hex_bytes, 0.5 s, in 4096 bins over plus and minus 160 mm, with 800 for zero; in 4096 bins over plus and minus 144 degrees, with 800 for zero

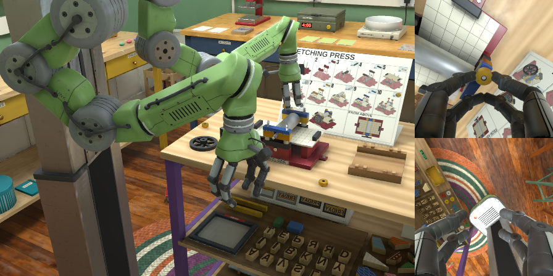R 47 519 809, 0 100 0, -81 0 -59, 48, tips 18 -32 146, 18 32 147, -18 32 146, -18 -32 147. L 266 578 1446, 11 99 0, 2 0 100, 18, tips 18 16 146, 18 -17 146, -18 -4 142, -18 6 142. Base. Camera 715, -2 43 90, 100 4 0

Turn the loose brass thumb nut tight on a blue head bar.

8008008008008008009E680080080080080080080080080080080080087173B7EA868800B61FA6800800800800800800800800800800800800800800800
